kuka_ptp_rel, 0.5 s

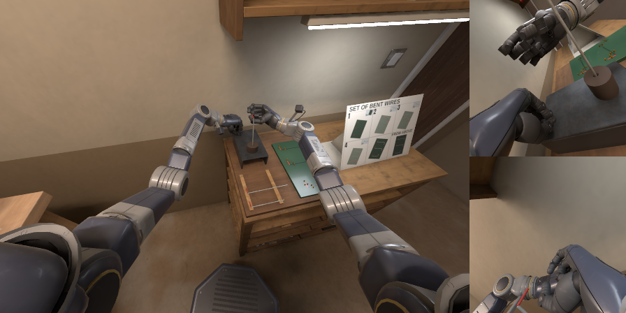R joints 10 58 -33 34 124 -59 -14, 677 16 240, -23 97 -4, 96 23 16, 7, tips 17 31 106, 18 62 108, 6 43 74, -10 40 66, -21 40 59. L joints 2 61 -10 34 55 -62 -62, 717 54 99, 18 -24 -95, -55 78 -30, 0, tips 15 -48 121, 23 -54 127, 3 -50 124, -12 -51 122, -27 -53 109. Torso joints 604. Base. Camera 109 9 623, 65 7 -75, 10 -99 0

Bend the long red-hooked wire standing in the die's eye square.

R: PTP_REL {A1 5.58, A2 -11.97, A3 -2.22, A4 23.20, A5 -3.91, A6 5.19, A7 -11.00}
L: PTP_REL {A1 0.14, A2 -0.35, A3 -0.06, A4 0.81, A5 -0.10, A6 -0.24, A7 0.30}
SET_base({forward 0.3, left 0.0, turn_left 0.00})
